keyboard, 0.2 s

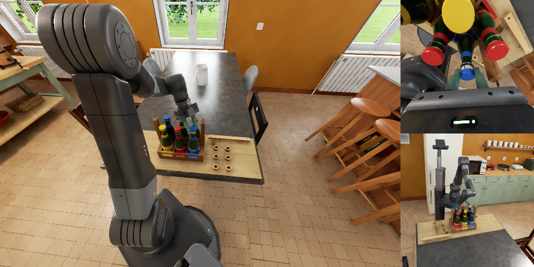R -40 487 470, 27 91 -33, 78 0 63, 34. Base. Head -49 48. Camera 745, 0 74 67, 100 0 0

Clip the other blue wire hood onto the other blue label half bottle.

> f14 x12
